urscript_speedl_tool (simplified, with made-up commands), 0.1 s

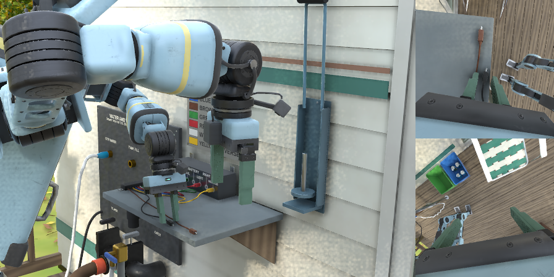R 42 282 884, 0 100 0, 36 0 -93, 110. L -99 550 1423, 14 96 -25, -87 0 -50, 29. Base. Camera 568, 0 22 98, 100 -1 0

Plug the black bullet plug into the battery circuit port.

right: speedl(in_tool([0.000, 0.000, 0.000, 0.00, 0.00, 0.00]), a=5)
right: rq_move(0)
left: speedl(in_tool([0.000, 0.000, 0.000, 0.00, 0.00, 0.00]), a=5)
left: rq_move(255)
set_base([0.000, 0.000, 0.00])
